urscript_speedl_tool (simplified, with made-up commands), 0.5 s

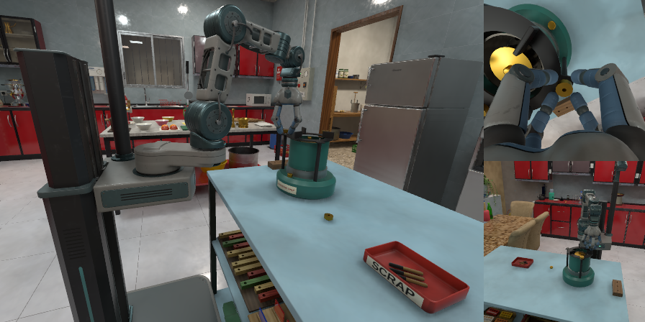R 177 138 899, 0 100 0, -53 0 85, 34, tips 0 -27 157, 27 0 157, 0 27 157, -27 0 158. Base. Camera 374, 1 29 96, 100 -2 0

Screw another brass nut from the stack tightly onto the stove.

speedl(in_tool([0.000, 0.000, 0.001, -0.01, -0.01, -1.61]), a=5)
rq_move(213)
set_thumb([0.000, 0.010, 0.000])
set_index([-0.009, 0.000, -0.001])
set_middle([0.000, -0.008, 0.000])
set_ring([0.010, 0.000, 0.000])
set_base([0.000, 0.000, 0.000])
